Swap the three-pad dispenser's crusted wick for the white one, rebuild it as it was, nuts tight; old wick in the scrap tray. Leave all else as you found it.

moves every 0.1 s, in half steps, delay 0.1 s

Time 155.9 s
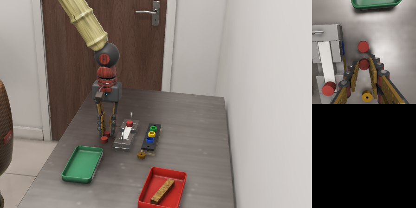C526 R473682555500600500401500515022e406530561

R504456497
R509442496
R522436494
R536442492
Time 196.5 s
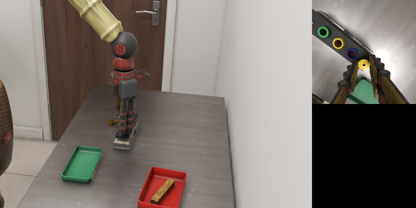C526 R488666534500600500525500403024e408530552

R499496502500574500508
hold
hold
hold
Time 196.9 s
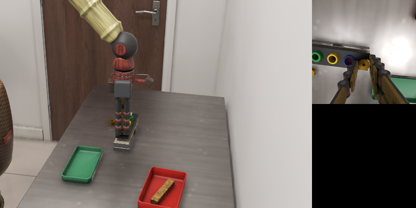C526 R488666535499600500503500400026e408530552

hold
hold
hold
R496498500500452500500
R497498501500402500500
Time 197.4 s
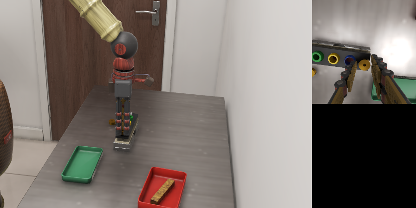C526 R488666535500600500516500401032e408530552

R498496499500380500500
R498496499500378500500
R496496498500378500500
R496496500500378500500
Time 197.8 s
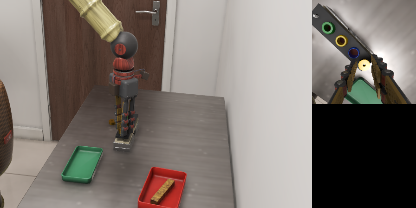C526 R488666535500600500586500449032e408530552

R498496499500376500500
R498498499500376500500
R498498499500378500500
R498496499500378500500
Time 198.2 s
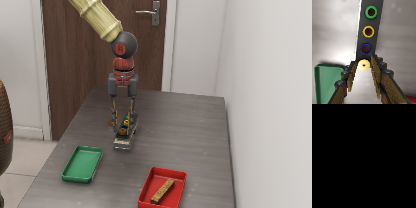C526 R488666535500600500597500524032e408530552

R498496499500378500500
R498496499500378500500
R497498501500378500500
R497496501500376500500
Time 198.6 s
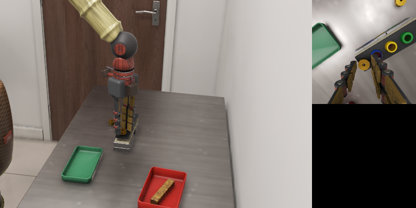C526 R488666535500600500533500594032e408530552

R498496499500376500500
R498496499500378500500
R498498499500378500500
R498496499498378499500
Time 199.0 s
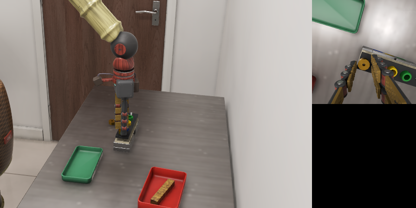C526 R488666535499600501447499585032e408530552

R498496499498378499500
R497496501500378500500
R497498501500376500500
R500496500500376500500
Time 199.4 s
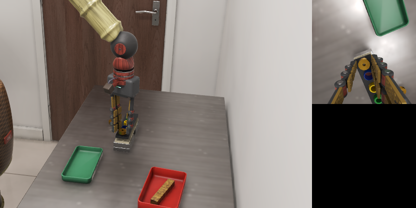C526 R488666535500600500401500513032e408530552

R497496501500378500500
R497496501500378500500
R497498501500378500500
R498496499500386500487
